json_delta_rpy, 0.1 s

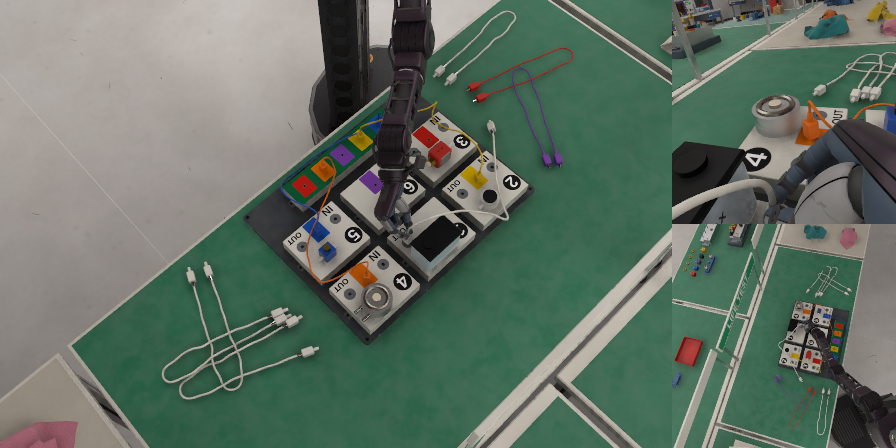R 132 -805 81, 58 -45 -68, -64 -76 -4, 0, tips 11 32 103, 14 46 104, 5 36 56, -8 34 51, -18 33 46. Base. Camera 142 -1471 1486, -11 43 -90, 99 13 -5

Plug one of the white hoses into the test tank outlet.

{"arm": {"position": {"x": -0.1, "y": -0.1, "z": -1.9}, "thumb": {"thumb_x": -0.5, "thumb_y": -2.2, "thumb_z": 1.6}, "index": {"index_x": -0.5, "index_y": 2.4, "index_z": 2.0}, "middle": {"middle_x": 0.1, "middle_y": 0.1, "middle_z": -1.0}, "ring": {"ring_x": 0.1, "ring_y": 0.5, "ring_z": -1.2}}}
